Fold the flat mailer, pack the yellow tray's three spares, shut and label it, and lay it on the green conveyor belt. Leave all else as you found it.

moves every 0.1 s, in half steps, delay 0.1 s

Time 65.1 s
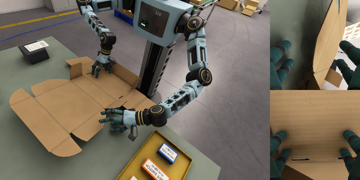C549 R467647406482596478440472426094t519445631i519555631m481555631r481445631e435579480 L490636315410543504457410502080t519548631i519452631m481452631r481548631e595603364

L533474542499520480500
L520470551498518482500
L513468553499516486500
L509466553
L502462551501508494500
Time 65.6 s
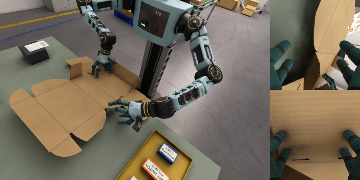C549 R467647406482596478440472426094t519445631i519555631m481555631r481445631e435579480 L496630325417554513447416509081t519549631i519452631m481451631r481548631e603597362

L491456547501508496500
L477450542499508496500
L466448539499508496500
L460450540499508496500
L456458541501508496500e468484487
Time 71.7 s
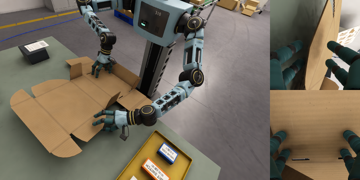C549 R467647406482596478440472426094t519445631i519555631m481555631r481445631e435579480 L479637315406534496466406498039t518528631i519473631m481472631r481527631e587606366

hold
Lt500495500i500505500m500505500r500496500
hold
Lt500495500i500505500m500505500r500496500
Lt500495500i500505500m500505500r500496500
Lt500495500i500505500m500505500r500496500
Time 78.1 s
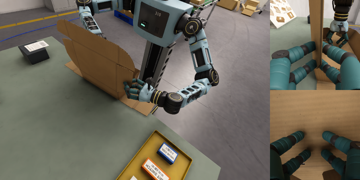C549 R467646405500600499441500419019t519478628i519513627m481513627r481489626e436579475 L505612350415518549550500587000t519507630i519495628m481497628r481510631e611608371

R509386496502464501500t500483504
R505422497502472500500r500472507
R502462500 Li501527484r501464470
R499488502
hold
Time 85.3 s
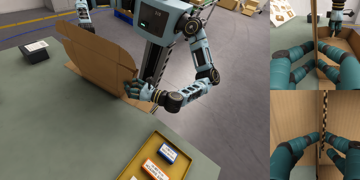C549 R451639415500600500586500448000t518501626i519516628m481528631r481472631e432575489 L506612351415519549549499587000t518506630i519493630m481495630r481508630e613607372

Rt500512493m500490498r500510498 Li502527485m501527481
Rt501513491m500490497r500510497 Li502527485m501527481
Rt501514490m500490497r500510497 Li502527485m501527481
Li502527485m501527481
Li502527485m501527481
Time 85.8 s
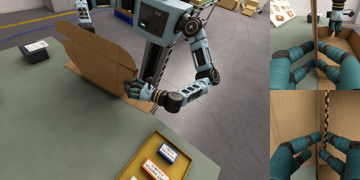C549 R451639415500600500586500448000t519504625i519518629m481513628r481487628e432575489 L506612351415519549549499587000t518506630i519493630m481495630r481508630e613607372

Li502527485m501527481
Li502527485m501526481
Li502527485m501526481
Li502527485m502526481
Lt499482491i502527485m502527482
Rt500488506i500505502m500503504r500496504 Lt499485492i501524487m502523485r500468474
Lt499486494i501522489m502520488r500471478
Rm500502503r500498503 Lt500487494i501520490m502518489r500473479
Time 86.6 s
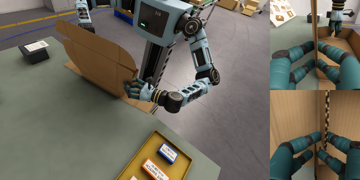C549 R451639415500600500586500448002t519501627i519519629m481512629r481488629e432575489 L506612351415519549549499587000t518506630i519493630m481495630r481508630e613607372

Rm500498501r500501501 Lt500488495i501519491m502517491r500474482
Rt500498501m500496501r500503501 Li501518491m502515491r500475482
Rr500503501 Lt499489495i501518492m502515492r500476483
Rm500495500r500504500 Li501517492m502514492r500477484
Rm500494500r500505500 Li501517492m502514492
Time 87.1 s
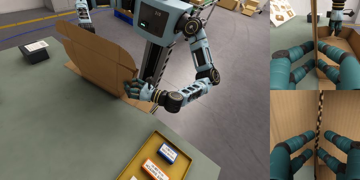C549 R451640415500600500586500448014t519493631i519523631m481510631r481488631e432575489 L506612351415519549550499587000t518506630i519493630m481495630r481508630e613607372

Rr500505500 Lt500489495i501517492m502514493
Rm500498500r500502500 Li501517492m502514493r500477485
Rt500505498i500492498m500492496r500508496 Li501517492m502514493r500478485
R500500502t500511495i500484495m500484491r500516491 Li501517492m502514492
Rt500514493i500478492m500478487r500522488 Li501517492m502514492
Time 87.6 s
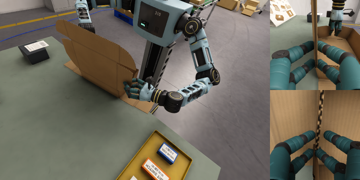C549 R451640415500600500586500448009t519495630i519520630m481507631r481491631e432575489 L506612351415519549550499587000t518506630i519493630m481494630r481508629e613607372

Rr500521488 Li501517492m502514492
Rt500507496i500488495m500479487 Li501517492m502514492
Li501517492m502514493
Li501517492m502514493r500478486
Li501517492m502514493
Rr500521488 Li501517493m502514493
Li501517493m502514493
R502502500 L498500499i501517492m502514493
R507510496500504500500 L494500493496504499500t499490495i501517492m502514493
R513518493500506500500 L490498486498506499500i501517492m502514493
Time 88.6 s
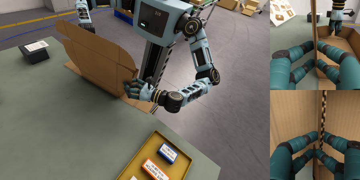C549 R451640415500600500586500448000t519499628i519513628m481506631r481492630e432575489 L506612350415520549550499587000t518506630i519493630m481494630r481508629e613607372

R516524490500506500500 L490498482498508499500i501517492m502514493
R516530488500506500500 L487500479499506496500i501518492m502514493
R515534486500506500500 L484502475502502493500i501519491m502514493
R517530486500506500500 L481502472506500490500i501519491m502514492
R517532484500506500500 L480504470510498489500i501519490m502514492
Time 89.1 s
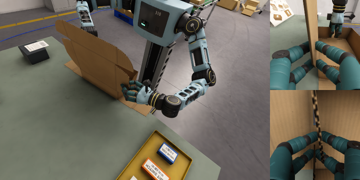C549 R455643413499600500583500444000t518500628i519514628m481505630r481492630e433577486 L503612347417520552553497585000t518506630i519492631m481494631r481507629e606607369

R516530482500506498500 L478506468510498489500i501518491m502515492
R518530479500506498500i500487495m500480489r500520489 L478506468510496489500i501518491m502516492r500480487
R516526482501506498500 L478506470509496487500i501518491m502516491
R513526485502506500500 L478506468509498487500i501518491m502517491
R509522487502508500500 L478508468509498487500i501518491m502517491
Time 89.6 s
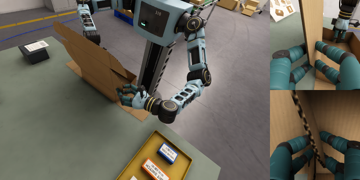C549 R458646409499600499580500440000t518499628i519514628m481504629r481491630e434579481 L499612341418521553552487585000t518506630i519492631m481492631r481506628e597605366

R507520488501508498500 L476508469509498487500i501518491m502517491
L479508472509496487500t500489495m502517490
L482508478509492487500m502518490
L488508486508492490500m502518490
L494506491504494493500i501519490m502518490
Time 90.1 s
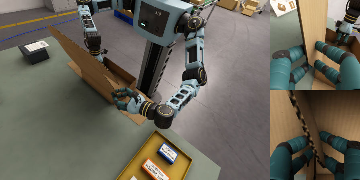C549 R459646407499600498578500437000t519499628i519513628m481504629r481491630e435580479 L495613336419523554549477584000t518506630i519492631m481492631r481505627e589602364

Lt500490496i501519490m502518490
Li501519490m502518490
Li501519490m502518490
Li501519490m502518490
L501504498t500492497i501515493m501514493r500486492
L507502504491498504500t500497499i500505498m500505498r500495498
L515498513484496512500t500501500i500499500m500499500r500501500
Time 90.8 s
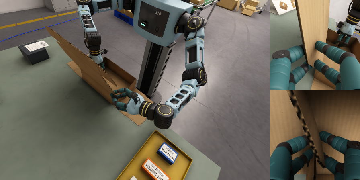C549 R459646407499600498578500437000t519499628i519513628m481504629r481491630e435580479 L494613335418524553547475584000t518506630i519492631m481492631r481505627e589602364

L523496517478496518500t500503500i500497500m500497500r500503500
L532494515476496520500t500505500i500495500m500495500r500505500
L549488497t500518500i500482499m500482499r500521502
L567484478488500511500t500528500i500473500m500472499r500532503e550490502
L584488472482504512500t500532500i500471500m500472499r500532503
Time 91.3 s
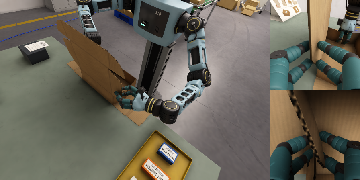C549 R459646407499600499578500437000t519499628i519513628m481504629r481491630e435580479 L500612337415522547547492588012t519514631i519486631m481485632r481512628e599606367

L593498478467506518500t500520499r500520501
L592510497451508526500t500508499i500489499
L585520512438510531500t500501500r500504500
L577526523430510535500
L576528527427512538500
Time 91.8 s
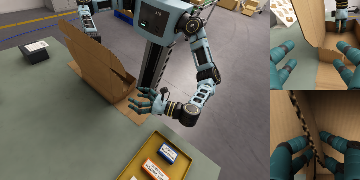C549 R459646407499600499578500437000t519499628i519513628m481504629r481491630e435580479 L518612334413521545548521585069t519543630i519458631m481458631r481542631e613604370

L575528529425512539500e569508547
L575530529425512539500
L574530527427512538500
L576534527427512538500
L582544526426508536500
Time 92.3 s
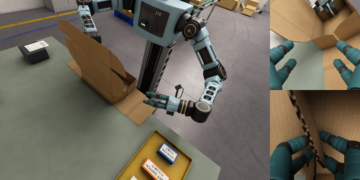C549 R459646407499600499578500437000t519499628i519513628m481504629r481491630e435580479 L535618340410520540540573555070t519543631i519457631m481457631r481543631e627607381

L588560524426504536500
L591580519430500533500
L588598516435496530500e509538574
L566616511454496521500
L540630505470496513500
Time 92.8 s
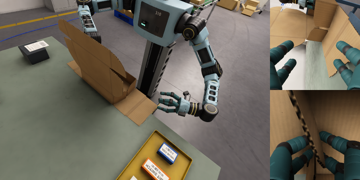C549 R459646407499600499578500437000t519499628i519513628m481504629r481491630e435580479 L553631344407515532519598509070t519543631i519457631m481457631r481543631e632615397

L515634501
L500630500
L492618500
L486604501
L469570509
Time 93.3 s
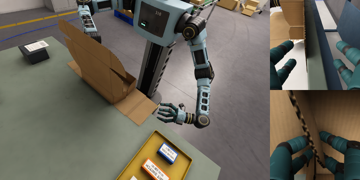C549 R459646407499600499578500437000t519499628i519513628m481504629r481491630e435580479 L558655345405513529512599496070t519543631i519457631m481457631r481543631e624622398

L451534520
L439504529e499510523
L438484531e510508526
L451458528
L462436523
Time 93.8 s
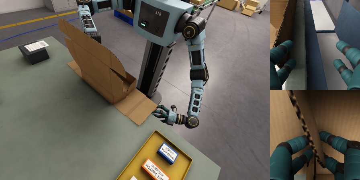C549 R459646407499600499578500437000t519499628i519513628m481504629r481491630e435580479 L549665349405514529513599496070t519543631i519457631m481457631r481543631e619625399

L467424526500500502500
L462424532501500504500
R500520500 L454430538501502506500i500499501
L446438542502504508500
L442448543504506507500i500495501
